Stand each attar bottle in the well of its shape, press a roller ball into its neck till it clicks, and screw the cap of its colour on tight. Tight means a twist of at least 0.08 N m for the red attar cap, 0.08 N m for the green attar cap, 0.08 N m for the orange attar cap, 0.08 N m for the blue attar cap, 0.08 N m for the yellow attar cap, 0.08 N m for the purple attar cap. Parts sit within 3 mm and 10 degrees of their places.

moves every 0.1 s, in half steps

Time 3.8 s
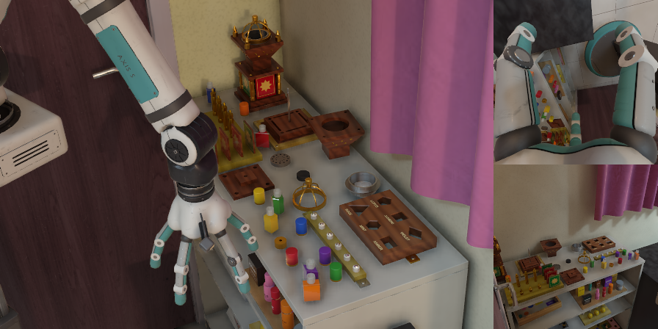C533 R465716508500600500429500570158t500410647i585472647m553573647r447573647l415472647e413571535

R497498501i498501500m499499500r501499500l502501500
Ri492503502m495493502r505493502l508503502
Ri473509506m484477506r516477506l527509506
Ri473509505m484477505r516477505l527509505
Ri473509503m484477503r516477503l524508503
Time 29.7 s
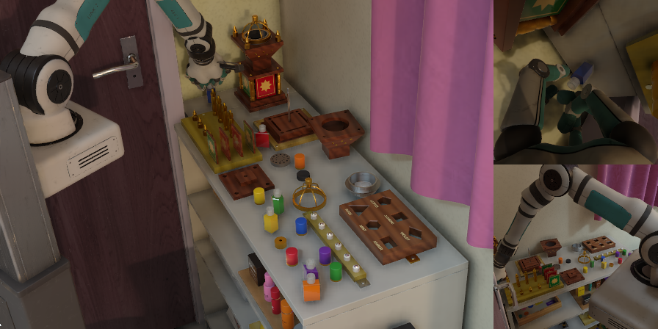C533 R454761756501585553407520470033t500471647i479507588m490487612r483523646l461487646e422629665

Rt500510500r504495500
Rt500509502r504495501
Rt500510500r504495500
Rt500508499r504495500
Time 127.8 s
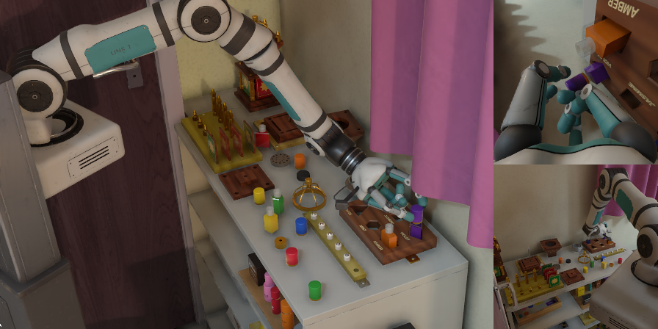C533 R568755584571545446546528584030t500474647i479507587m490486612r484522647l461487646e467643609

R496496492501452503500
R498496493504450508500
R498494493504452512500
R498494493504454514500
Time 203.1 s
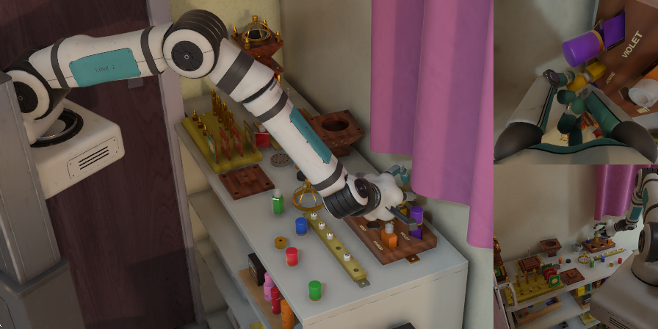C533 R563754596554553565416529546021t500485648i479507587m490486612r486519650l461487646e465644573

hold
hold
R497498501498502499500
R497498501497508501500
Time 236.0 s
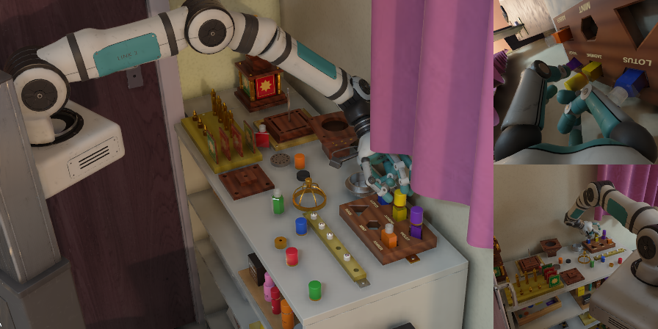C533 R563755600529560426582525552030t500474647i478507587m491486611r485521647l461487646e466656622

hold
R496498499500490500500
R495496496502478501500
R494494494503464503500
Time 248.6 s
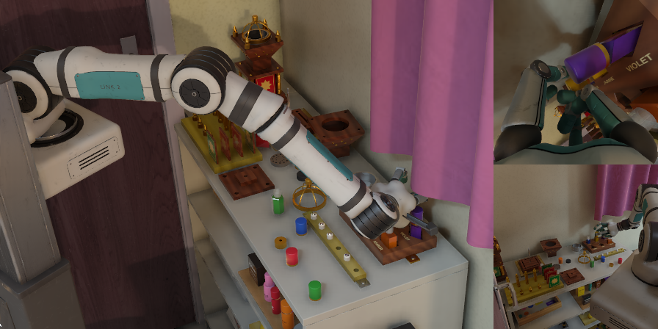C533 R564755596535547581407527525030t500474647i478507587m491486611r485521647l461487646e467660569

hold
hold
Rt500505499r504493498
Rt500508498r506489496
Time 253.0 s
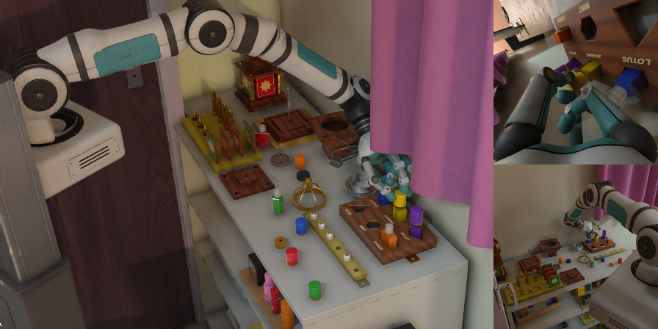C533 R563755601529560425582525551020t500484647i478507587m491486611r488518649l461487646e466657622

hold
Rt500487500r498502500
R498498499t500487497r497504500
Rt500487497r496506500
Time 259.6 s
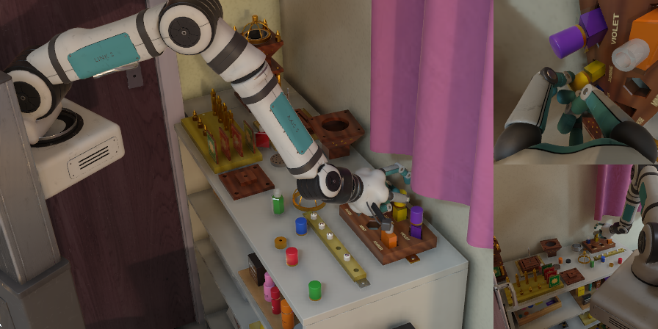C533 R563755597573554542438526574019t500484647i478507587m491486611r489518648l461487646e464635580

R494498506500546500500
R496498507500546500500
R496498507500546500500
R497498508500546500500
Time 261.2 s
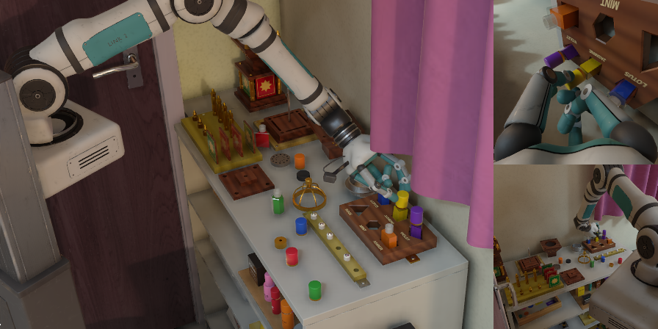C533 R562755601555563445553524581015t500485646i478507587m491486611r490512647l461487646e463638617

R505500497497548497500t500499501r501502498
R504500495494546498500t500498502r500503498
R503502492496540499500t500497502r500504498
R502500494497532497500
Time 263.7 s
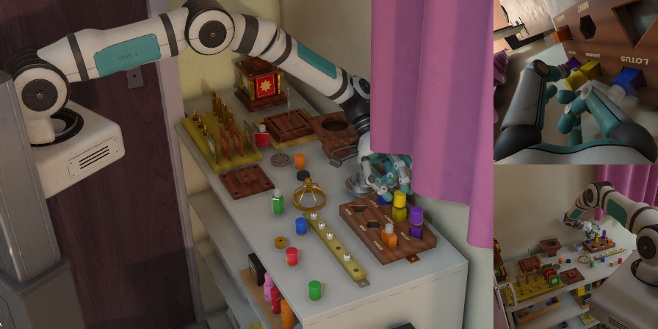C533 R563755601530560426581525553031t500473646i478507587m491486611r484522647l461487646e466657622

R495496496502476501500
R494494494504462501500
R492496491506452502500
R491496489504448501500
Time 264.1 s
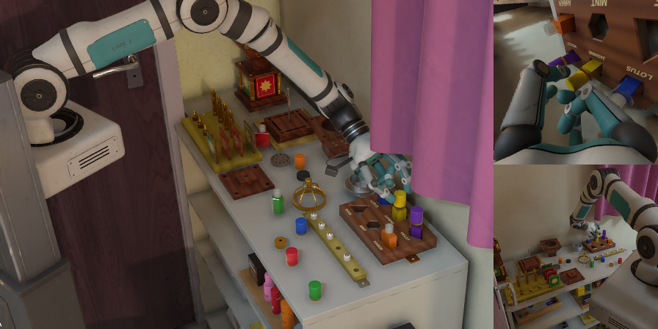C533 R563755600550562439561524575031t500474646i478507587m491486611r484522647l461487646e464643619

R491496489502448501500
R492498491499450497500
R494498494497454495500
R496498494497456495500
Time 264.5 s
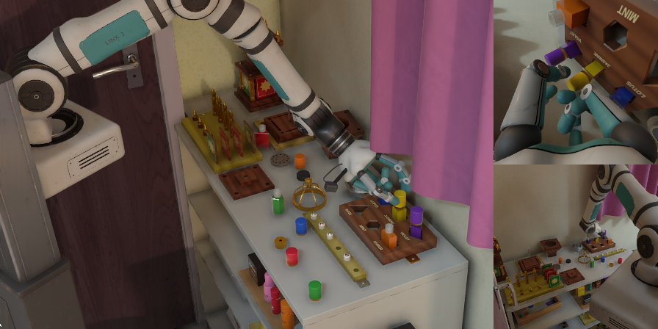C533 R562755599569560460531525592031t500474646i478507587m491486611r484522647l461487646e462633613

R496498492496458492500
R496500492497460491500
R497498495498458493500
R497498495500458494500
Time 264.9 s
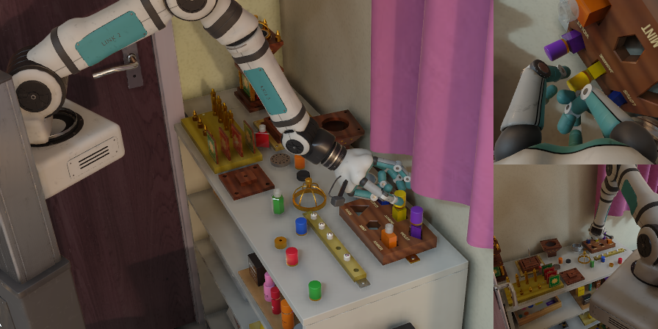C533 R562755598581556482503526597031t500474646i478507587m491486611r484522647l461487646e462630605

R498498493499460496500
R499498496499466497500
R499498497501476498500
hold
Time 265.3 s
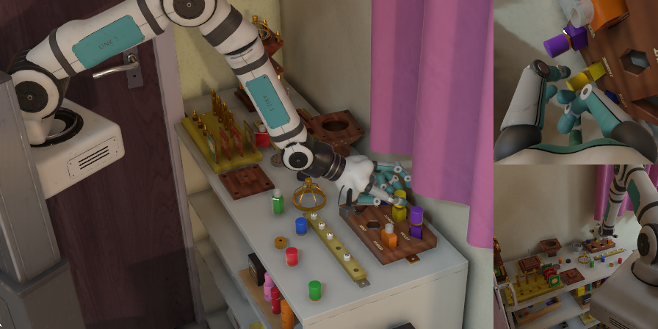C533 R562755598584555499484526595031t500474646i478507587m491486611r484522647l461487646e463630597

R497498501500496500500
hold
R498496499
Rt500510500r506492500
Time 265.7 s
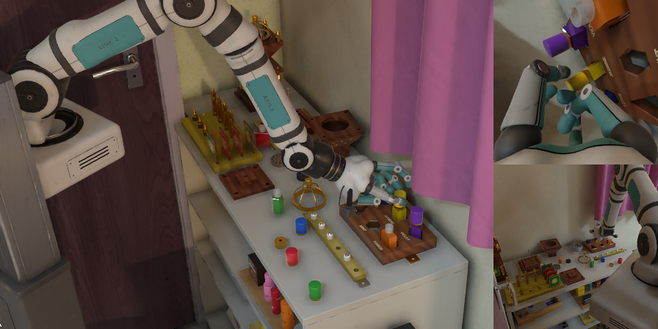C533 R562755598584555500483526595030t500474646i478507587m491486611r484522647l461487646e463630597

hold
Rt500508500
Rt500505500r505494499
Rt500507498r507490496
R498498499t500510497r508487494
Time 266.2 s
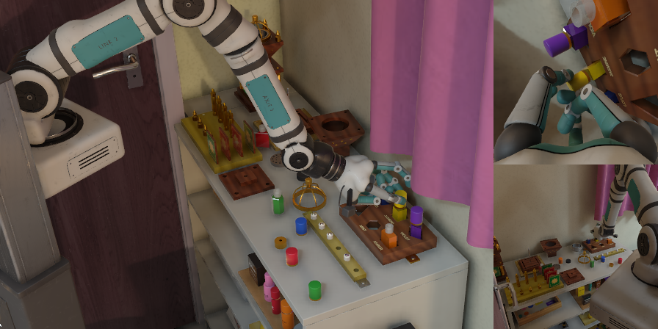C533 R562755598584555500483526595021t500481648i478507587m491486611r488517649l461487646e463630597

Rt500512495r509485492
Rt500514493r509483490
Rt500515490r509482489
hold
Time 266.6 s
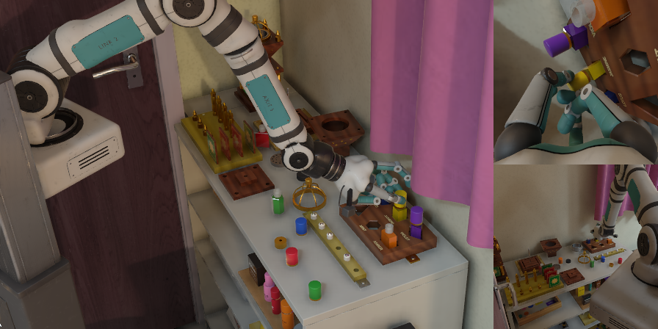C533 R562755598584555500483526595020t500483648i478507587m491486611r489517649l461487646e463630597

hold
hold
hold
R497498501501508498500
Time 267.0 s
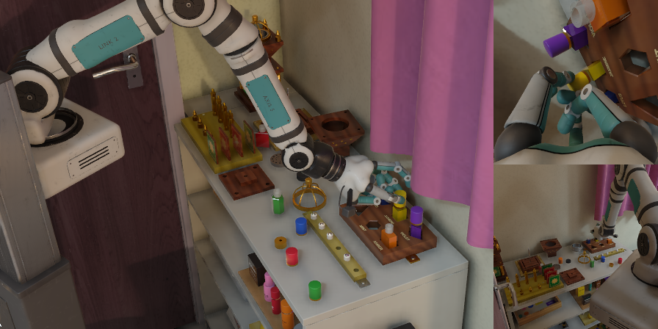C533 R562755598584555501483526595020t500484646i478507587m491486611r489518649l461487646e463630597

R499498502500516500500
R499496504500526500500
R498496506499534502500
R498496506499538504500
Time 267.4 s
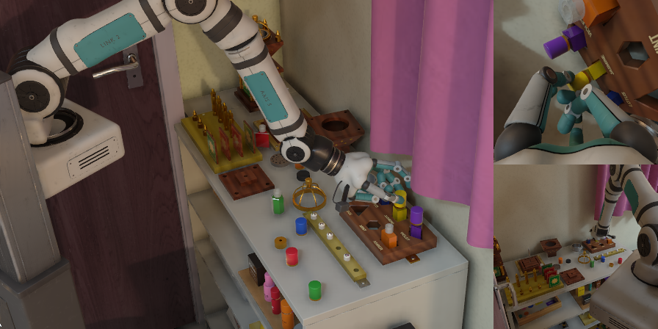C533 R562755598582555486500525597019t500484646i478507587m491486611r491518648l461487646e463630603

R498496506500538506500t500501500r500494498
R499498504501532504500r499490497
R497498501501522504500r498487496
R498498499501512503500t500507497r497484495
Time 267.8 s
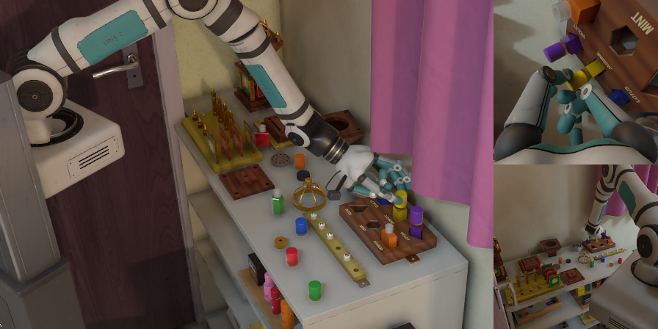C533 R562755599575558469520525595021t500479649i478507587m491486611r489515647l461487646e462631609

Rt500511495r499484494
Rt500516492r501485494
hold
hold
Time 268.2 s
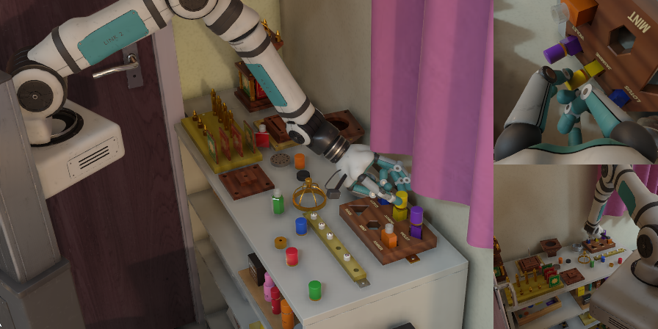C533 R562755599574559468522525594020t500480649i478507587m491486611r488513647l461487646e462632610

hold
hold
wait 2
Rt500485499r494508500
Rt500488497
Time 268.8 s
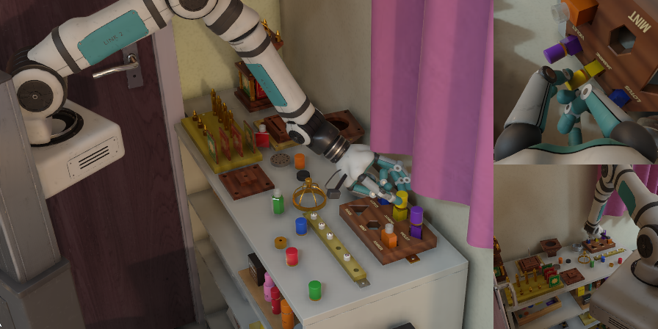C533 R562755599574559468522525594022t500479648i478507587m491486611r488514647l461487646e462632610

Rt500487497r495508499
R498498499t500494499r497505500
Rt500501501r500501500
Rt500505501r501500500
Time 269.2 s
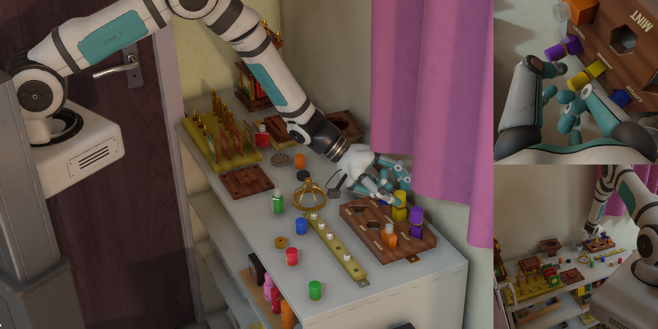C533 R562755599574559467522525594036t500467646i478507587m491486611r482521647l461487646e462632610

Rt500506501r502500500
Rt500504500
hold
Rt500501500
Rt500501500
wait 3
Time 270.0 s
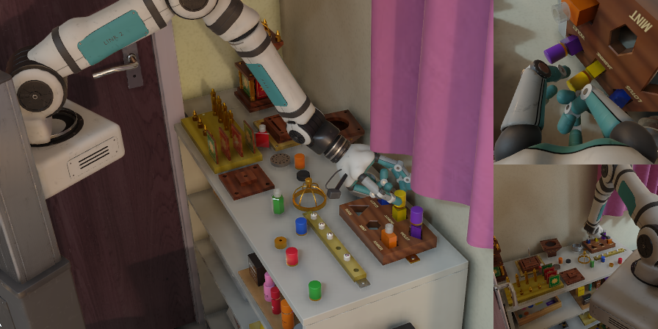C533 R562755599574559467522525594030t500473647i478507587m491486611r484521647l461487646e462632610

R491492501497496495500
R484486503497490491500
R472484501496480486500
R461488496497472484500
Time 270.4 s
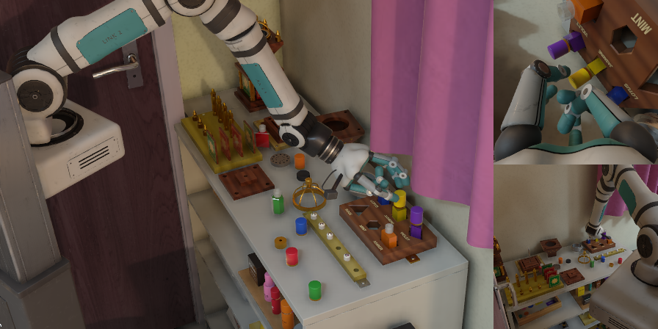C533 R559753599580553472516526595030t500473647i478507587m491486611r484521647l461487646e461629609

R453498478498468487500
R448506460499464491500
R444514441501460498500
R441518430501460503500
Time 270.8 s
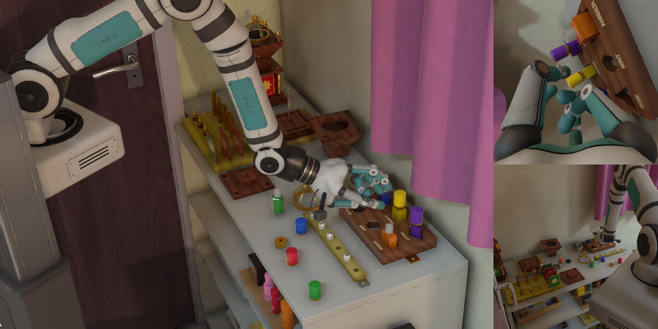C533 R549754592588548494492526596030t500474647i478507587m491486611r484521647l461487646e461627596

R439520423499458504500
R440520421499458504500
R441520423498460506500
R447518432498464506500
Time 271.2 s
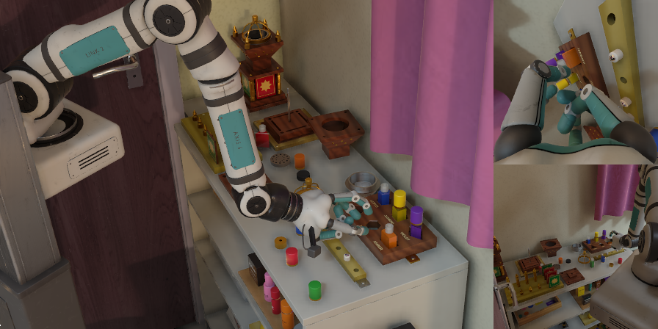C533 R536758576584551519464526589030t500474647i478507587m491486611r484521647l461487646e458628572

R458512448499472504500
R473506468499482502500
R488502485
R495500496
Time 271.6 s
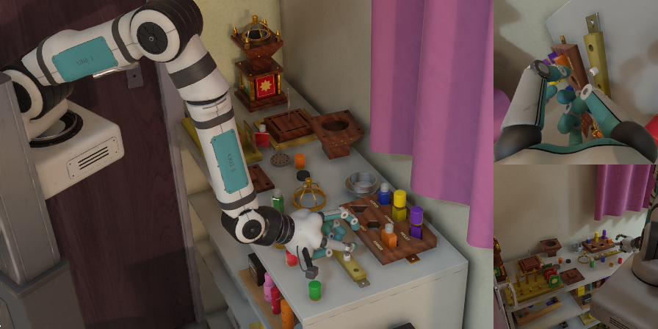C533 R530761569579553531451526583030t500474647i478507587m491486611r484521647l461487646e455630561

R497498501498498499500
hold
R500498500500500500500
R500502500
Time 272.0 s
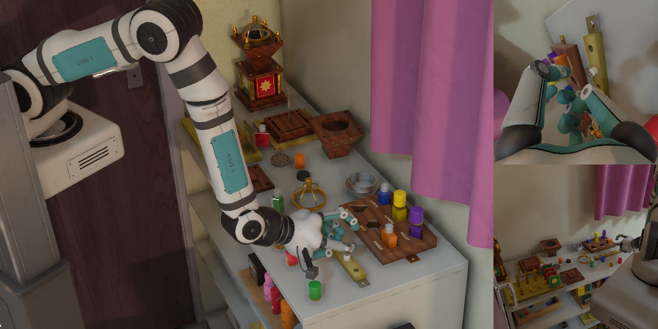C533 R530761569579553531450527583030t500474647i478507587m491486611r484521647l461487646e455630561

R499508502
R499518502
R499528502
R499532502
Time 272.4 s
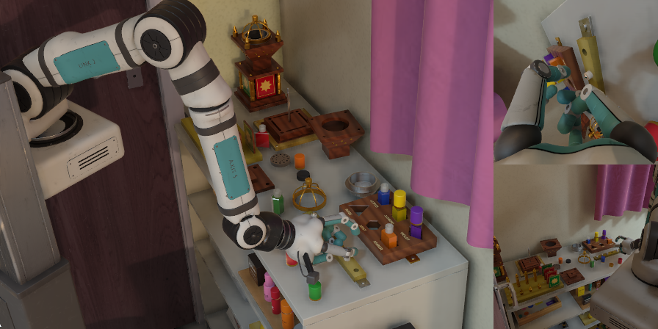C533 R530765569579553531450526583030t500474647i478507587m491486611r484521647l461487646e457633560

R497532501
R497524501
R497514501
R497506501
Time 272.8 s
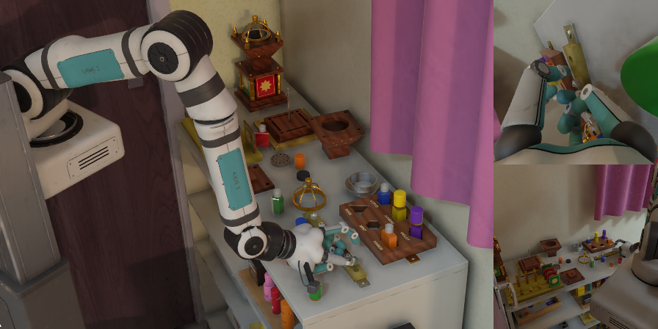C533 R530770569579553531450526583030t500474647i478507587m491486611r484521647l461487646e458638560

hold
hold
Rt500506500r503496500
Rt500505502
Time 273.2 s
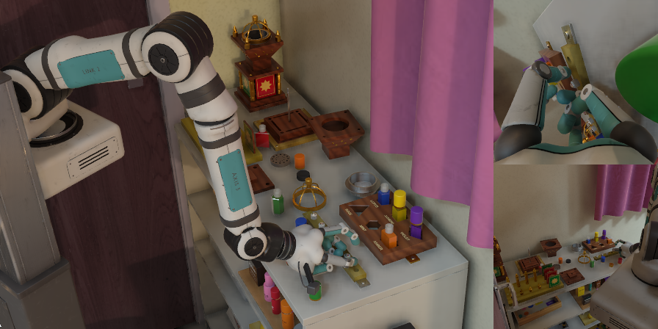C533 R530771569579553531450526583027t500476647i478507587m491486611r485520647l461487646e459639560

Rt500506501
Rt500508499r503496500
Rr503496500
Rr503496500
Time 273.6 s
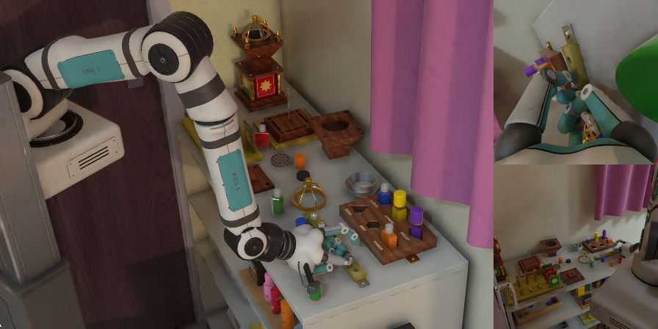C533 R530771569579553531450526583019t500484647i478507587m491486611r488516647l461487646e459639560

Rt500502500r503496500
hold
hold
hold
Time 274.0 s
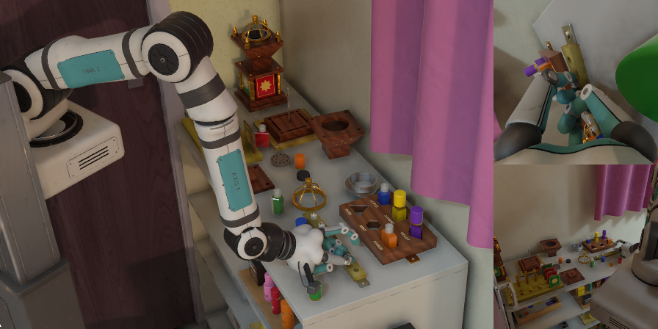C533 R530771569579553531450526583015t500486647i478507587m491486611r491513647l461487646e459639560

Rr502498498
Rt500502499r503497498
Rt500503498r504496497
R499500502t500504497
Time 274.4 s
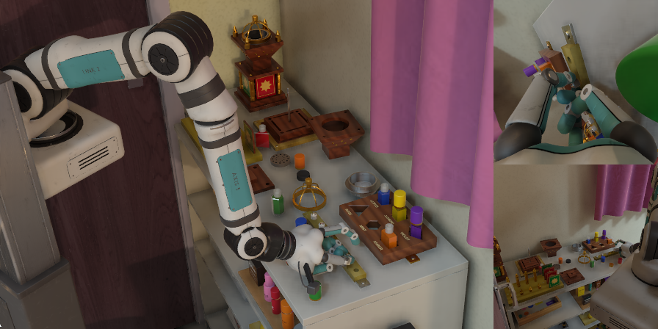C533 R530771569579553531450526583014t500486646i478507587m491486611r492512646l461487646e459639560

Rt500505496r503496498
R497500501r502496499
Rt500506496
Rt500507496r502496499
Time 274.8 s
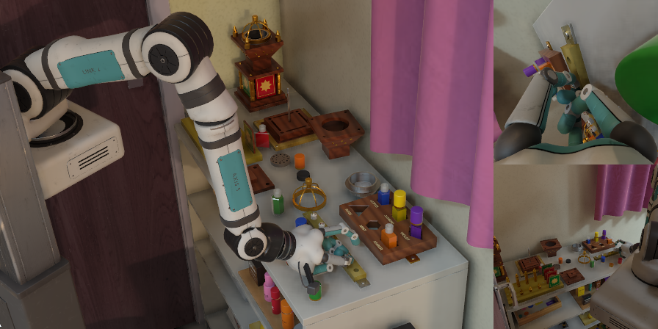C533 R530771569579553531450526583013t500487645i478507587m491486611r491512647l461487646e459639560

R497498501
R497496501
R497494501
R497494501
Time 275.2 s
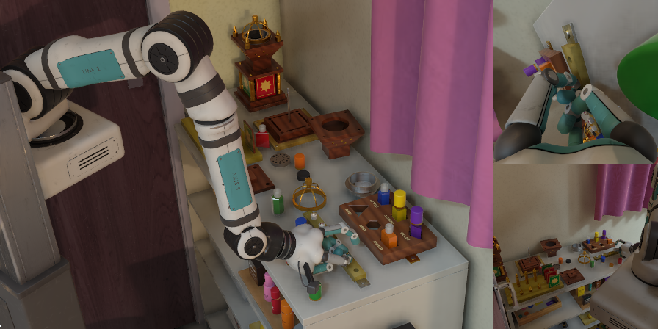C533 R530770569579553531450526583013t500489644i478507587m491486611r491513648l461487646e459639560

R499492502
R497492501
R498490499
R498486499
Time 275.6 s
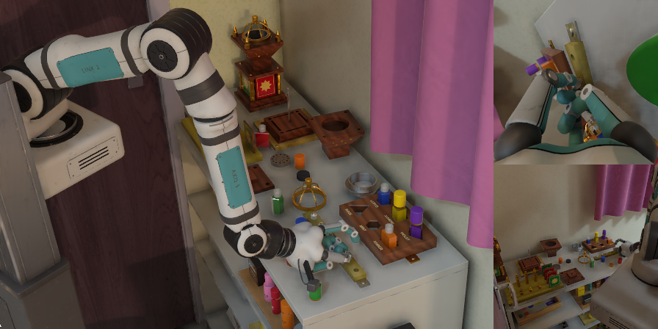C533 R530769569579553531450526583013t500490643i478507587m491486611r491513648l461487646e458637560

R498480499
R499474502
R505464504
R517448506
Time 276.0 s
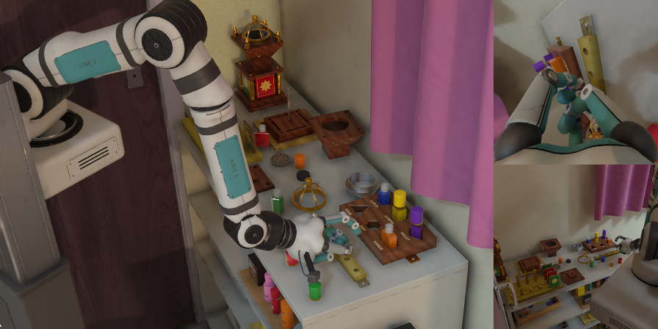C533 R531763569579553531450526583013t500490643i478507587m491486611r491513648l461487646e457633561

R536444512
R557452519
R572466524
R578480526
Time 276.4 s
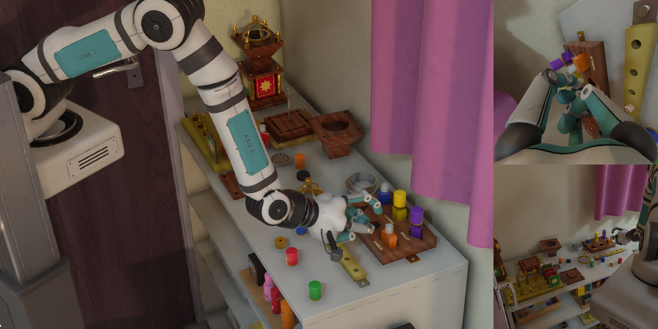C533 R544754574579553531450526583013t500490643i478507587m491486611r491513648l461487646e456627567

R566490522
R543496516
R520498509
hold
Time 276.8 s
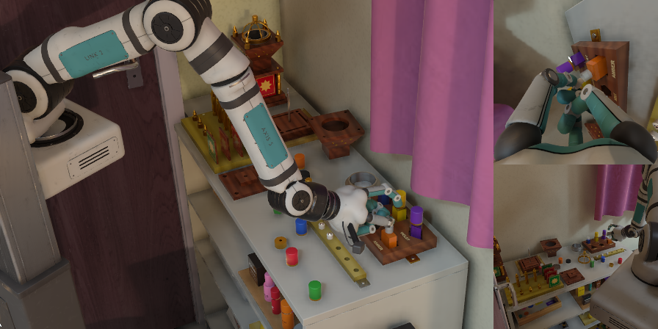C533 R553753577579553531450526583013t500490643i478507587m491486611r491513648l461487646e459630571

R500498500
hold
hold
R498498499502500501500
R498498499506500502500
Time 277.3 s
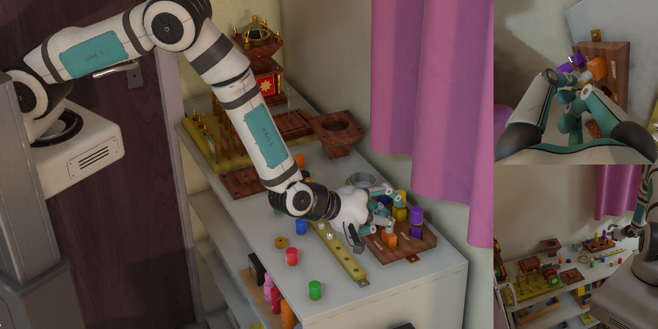C533 R553753576579553531450526583013t500490643i478507587m491486611r491513648l461487646e459630571

R499498497512500502500
R499498496516500503500
R499500496518500504500
R501500498516500503500
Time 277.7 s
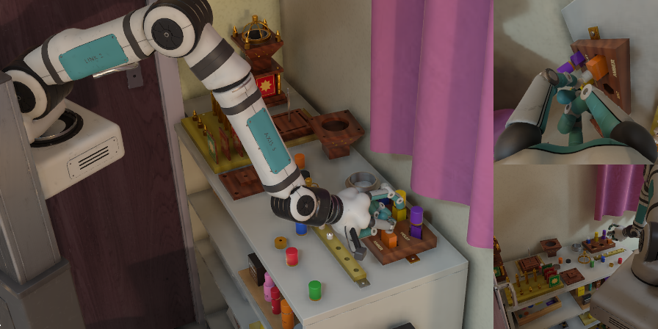C533 R554754576578551537450515585013t500490643i478507587m491486611r491513648l461487646e459632569

R501500498512500502500
R498500499508500501500
R498504499
R498506499
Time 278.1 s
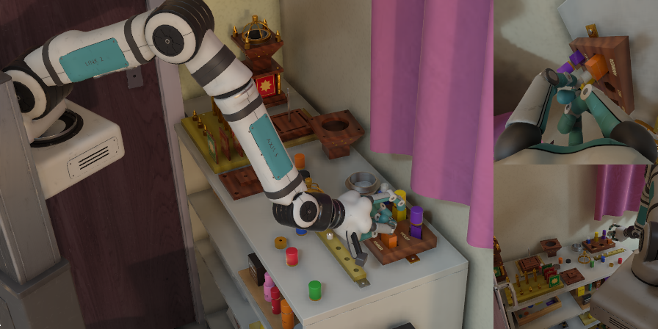C533 R554754576577549540450509586013t500490643i478507587m491486611r491513648l461487646e460634567

R497506501
R497504501
hold
hold
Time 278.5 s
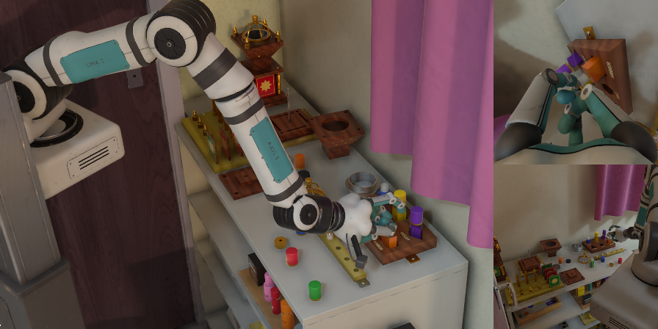C533 R554756576577549540450510586013t500490643i478507587m491486611r491513648l461487646e460635567

hold
Rt500493500r497504500
Rt500492500
Rt500491501r497504500
Rt500491500r497504500
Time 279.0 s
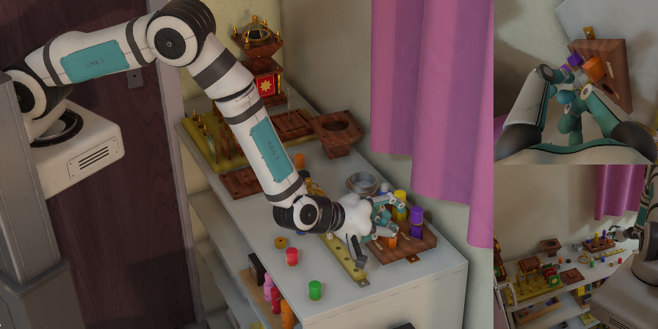C533 R554756576577549540450510586020t500483643i478507587m491486611r489517648l461487646e460635567

Rt500491501r497504500
Rt500493502r497504500
Rr497504499
Rt500497502r497504499
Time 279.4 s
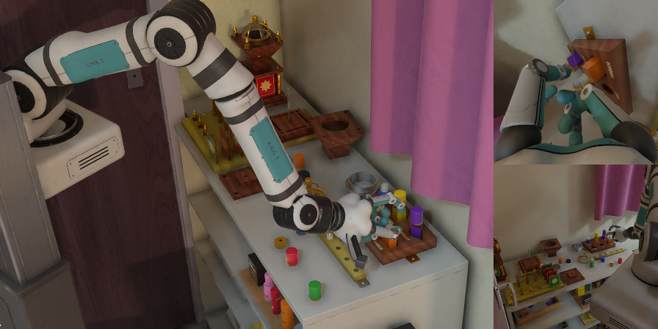C533 R554756576577549540450510586030t500473645i478507587m491486611r485521648l461487646e460635567

hold
R498498499r499501499
hold
hold
R494492504496500499500
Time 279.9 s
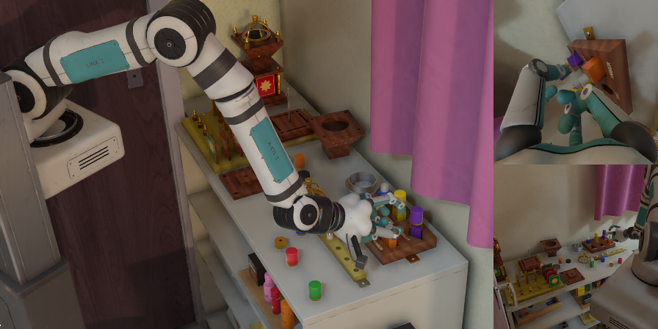C533 R554756576577549540450510586033t500472646i478507587m491486611r484523646l461487646e460635567

R492484512489500494500
R486480523484500492500
R482482528480500491500
R483490526484500492500
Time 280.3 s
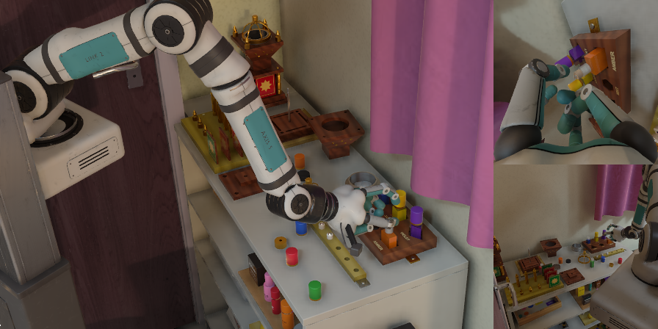C533 R552753580580550534450521584033t500472646i478507587m491486611r484523646l461487646e459630571

R487500521489500496500
R492504510
R497506503
R498510499
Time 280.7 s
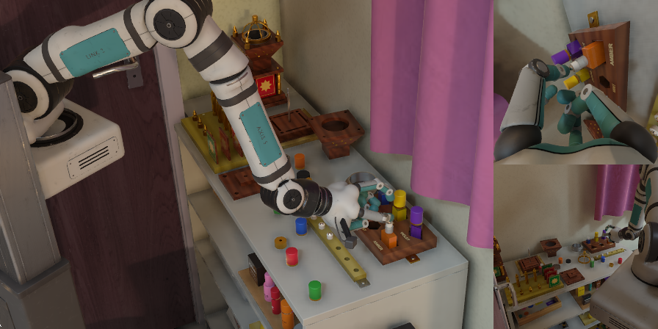C533 R550754582580550532451526583033t500472646i478507587m491486611r484523646l461487646e460629574

R498514499
R496518501
R496522501t500501500
R496524501t500503499
